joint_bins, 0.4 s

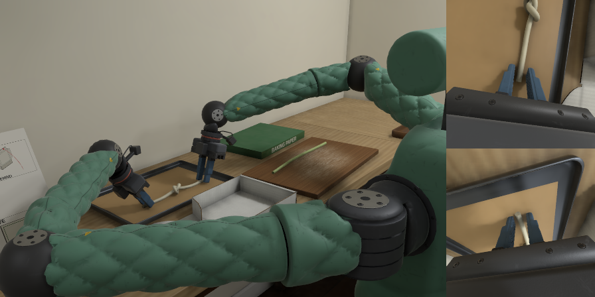R joints 107 26 -110 94 -65 62 -37, 805 45 21, -4 31 -95, -99 -13 0, 22. L joints 89 62 -88 105 -67 65 -45, 772 277 22, 7 -57 -82, -99 -13 0, 22. Torso joints 547. Camera -317 882 599, 73 -60 -32, -64 -77 -2

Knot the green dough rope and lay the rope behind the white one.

144 138 134 129 141 147 122 51 139 129 137 128 135 142 134 51 127
